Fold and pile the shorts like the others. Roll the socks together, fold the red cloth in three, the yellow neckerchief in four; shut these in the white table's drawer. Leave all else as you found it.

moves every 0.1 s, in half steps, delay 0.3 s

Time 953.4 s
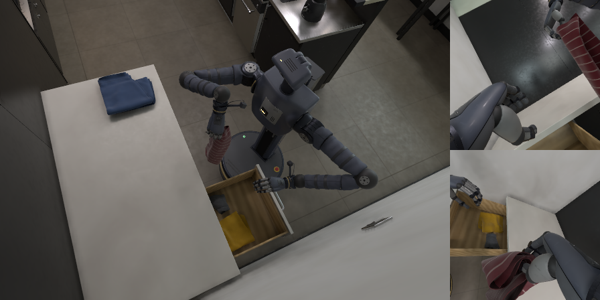C564 R530785400501600505489505401000t519543623i521558625m504550627r488547621l472549609e487778470 L588826354422561490559578519045t515483624i521423625m504423625r487423622l473421609e701763352

R500500500 B500500577
B500500577
B500500574
Rt502537477 B500500569
B500500561
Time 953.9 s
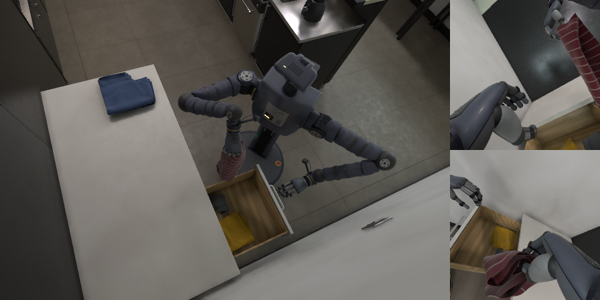C564 R549785380500600505514505401000t519543623i521558625m504549627r488547621l472549609e489778440 L617826349426561471553578533045t515483624i521423625m504423625r487423622l473421609e724763372

B500500552
B500500541
B500500529
R497500502 L496500500 B500500516
hold
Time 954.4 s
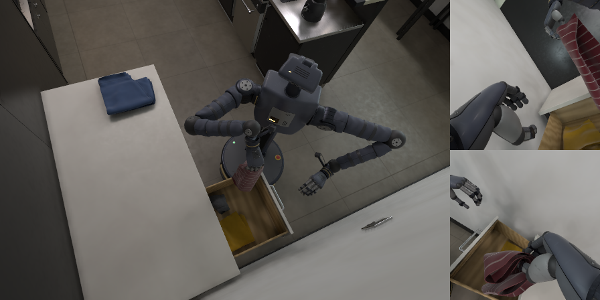C564 R572785366498600505537505407000t519543623i521558625m504549626r488547621l472549609e499778409 L645826352436561454543579544045t515483624i521423625m504423625r487423622l473421609e743763400

hold
hold
hold
hold
hold
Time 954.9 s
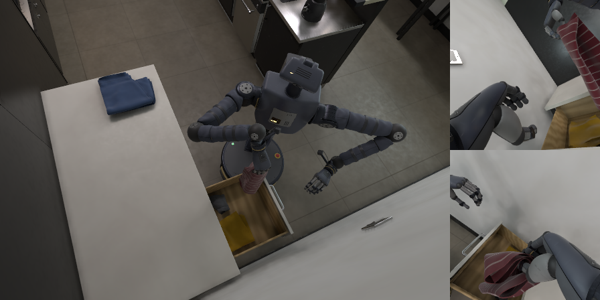C564 R577785364498600505543505410000t520543623i521558626m504549626r488547621l472549609e502778403 L651826354438561451541579547045t515483624i521423625m504423625r487423622l473421609e747764408

hold
hold
hold
hold
hold
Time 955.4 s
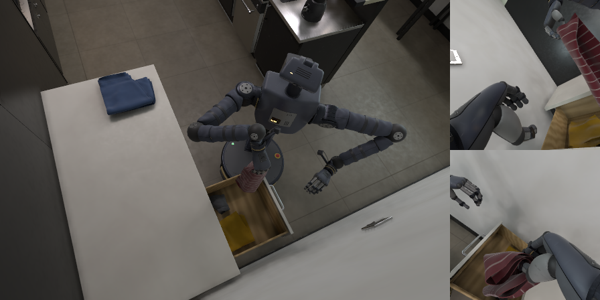C564 R577785364498600505543505410000t520543623i521558626m504549626r488547621l472549609e502778403 L651826354438561451541578547045t515483624i521423625m504423625r487423622l473421609e747763408

hold
hold
hold
hold
hold
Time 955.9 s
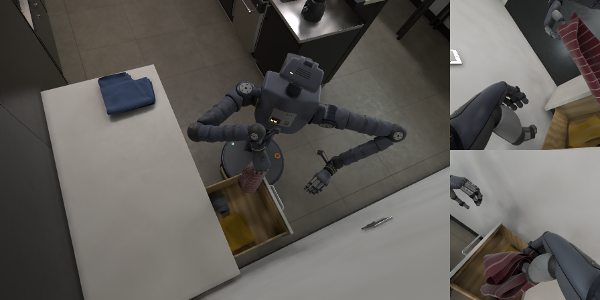C564 R577785364498600505543505410000t520543623i521558626m504549626r488547621l472549609e502778403 L651826354438561451541578547045t515483624i521423625m504423625r487423622l473421609e747763408

hold
hold
hold
hold
hold
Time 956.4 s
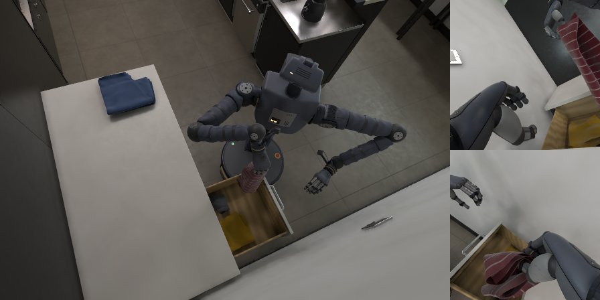C564 R577785364498600505543505410000t520543623i521558626m504549626r488547621l472549609e502778403 L651826354438561451541578547045t515483624i521423625m504423625r487423622l473421609e747763408

hold
hold
hold
hold
hold
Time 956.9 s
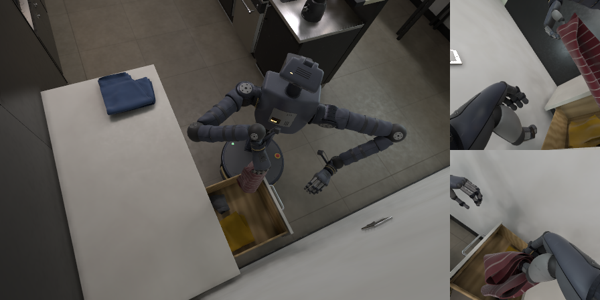C564 R577785364498600505543505410000t520543623i521558626m504549626r488547621l472549609e502778403 L651826354438561451541578547045t515483624i521423625m504423625r487423622l473421609e747763408

hold
R501500502500498500500
R499502503500496500500
R500504504500492500500
R500504504500490500500
R501504506500486500500
